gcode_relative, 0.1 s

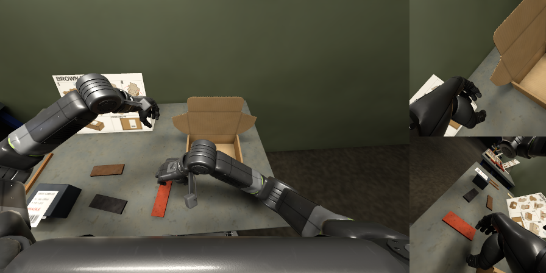R 243 113 108, 3 0 -100, 7 100 0, 62, tips 15 8 124, 21 85 126, 4 86 125, -13 86 122, -28 88 109. L 449 208 219, 0 -1 -100, -96 27 0, 29, tips 15 -25 124, 21 -69 126, 4 -69 125, -12 -69 122, -27 -72 110. Base. Head 0 52. Camera 79 2 616, 59 0 -80, 0 -100 0

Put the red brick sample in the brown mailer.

T1 G91 G1 X-8.9 Y19.2 Z-1.1 A0.0 B0.7 C-0.4 S62.1
T2 G91 G1 X0.0 Y7.9 Z-16.3 A0.0 B0.0 C4.2 S29.5
